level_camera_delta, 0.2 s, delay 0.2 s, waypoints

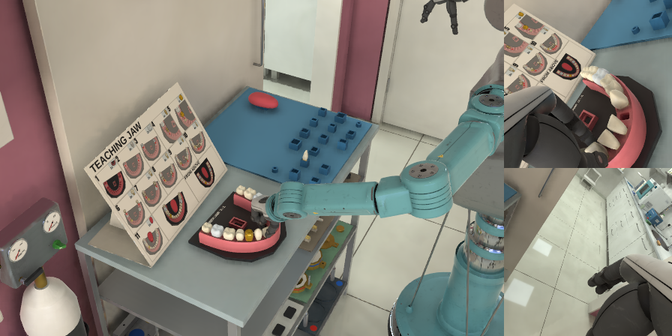R 609 861 1813, 0 100 0, -68 0 74, 96, tips 15 -12 123, 21 106 124, 4 106 125. L 39 1068 1084, -5 100 4, 59 6 -81, 1, tips 16 -34 124, 16 -56 125, 6 -44 65. Base. Camera 1133, 0 63 78, 100 -1 0

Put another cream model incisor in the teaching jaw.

R499500500 L499502499500500500501t500501500i500498500m500500501 B500500500
